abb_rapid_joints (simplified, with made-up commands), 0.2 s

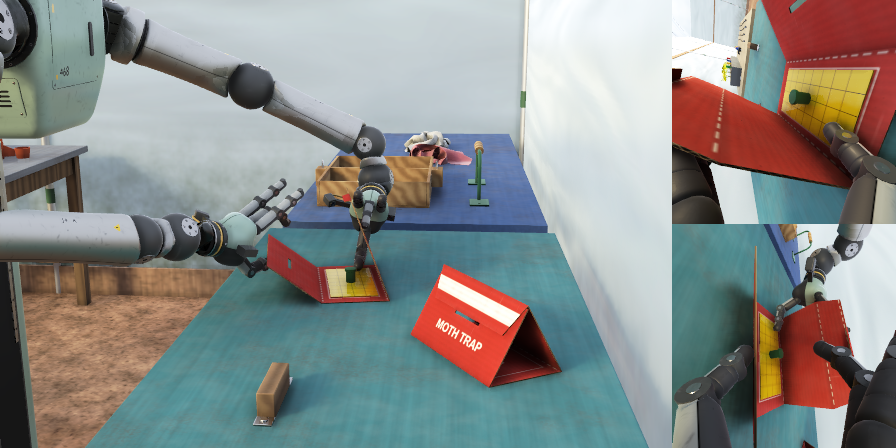R joints 13 45 -57 114 -4 -5 50, 475 11 914, 53 81 -24, 35 5 94, 61, tips 0 -40 145, 23 103 129, 0 38 147, -23 103 129. L joints 64 28 -90 38 -52 64 24, 621 128 882, -5 -94 -35, -17 35 -92, 82, tips 0 50 145, 23 -102 130, 0 -49 146, -23 -103 129. Torso joints 787. Base. Camera 767 -1473 1319, -12 96 -24, 99 12 -2
T_ROB_R: MoveAbsJ [12.7,45.3,-56.8,114.1,-3.5,-4.8,50.2], v10, fine, tool0;
T_ROB_R: g_MoveTo 60.6;
T_ROB_R: Set_thumb [0.0,-40.3,145.4];
T_ROB_R: Set_index [23.0,102.7,129.1];
T_ROB_R: Set_middle [0.0,38.0,147.0];
T_ROB_R: Set_ring [-23.0,102.7,129.2];
T_ROB_L: MoveAbsJ [64.2,28.0,-89.6,37.8,-52.0,64.3,24.4], v10, fine, tool0;
T_ROB_L: g_MoveTo 81.9;
T_ROB_L: Set_thumb [0.0,50.2,144.8];
T_ROB_L: Set_index [23.0,-102.2,129.5];
T_ROB_L: Set_middle [0.0,-49.3,146.4];
T_ROB_L: Set_ring [-23.0,-102.8,128.9];
Set_torso [786.8];
Set_base [0.0,0.0,0.0];

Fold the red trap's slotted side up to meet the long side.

T_ROB_R: MoveAbsJ [17.2,44.2,-55.0,114.0,-7.6,-7.2,54.3], v200, fine, tool0;
T_ROB_R: g_MoveTo 61.1;
T_ROB_R: Set_thumb [0.0,-40.6,145.4];
T_ROB_R: Set_index [23.0,102.7,129.3];
T_ROB_R: Set_middle [0.0,38.4,147.0];
T_ROB_R: Set_ring [-23.0,102.7,129.3];
T_ROB_L: MoveAbsJ [63.9,27.7,-90.0,37.1,-51.5,64.9,24.4], v20, fine, tool0;
T_ROB_L: g_MoveTo 92.9;
T_ROB_L: Set_thumb [0.0,61.7,143.8];
T_ROB_L: Set_index [23.0,-102.1,129.6];
T_ROB_L: Set_middle [0.0,-49.2,146.3];
T_ROB_L: Set_ring [-23.0,-103.1,129.0];
Set_base [0.0,0.1,0.0];
